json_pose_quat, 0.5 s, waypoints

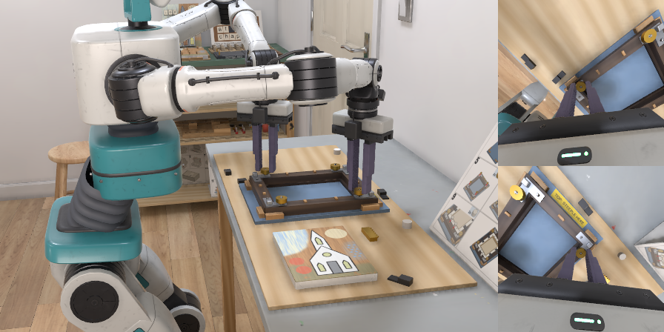R 528 -136 849, 0 0 -100, 55 -83 0, 24. L 356 56 849, 0 0 -100, 84 -55 0, 24. Base. Camera 18 -1316 1350, 20 92 -33, 98 -22 -3
{"right": {"position": [0.528, -0.136, 0.849], "rotation": [0.002, 0.957, 0.289, 0.000], "gripper": 0.024}, "left": {"position": [0.356, 0.056, 0.849], "rotation": [0.001, -0.879, -0.476, 0.000], "gripper": 0.024}, "base": [0.000, 0.000, 0.000]}

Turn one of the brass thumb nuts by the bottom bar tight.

{"right": {"position": [0.528, -0.137, 0.849], "rotation": [0.001, 0.982, -0.190, -0.001], "gripper": 0.000}, "left": {"rotation": [0.002, -0.999, -0.038, 0.000], "gripper": 0.021}, "base": [-0.001, 0.000, 0.000]}
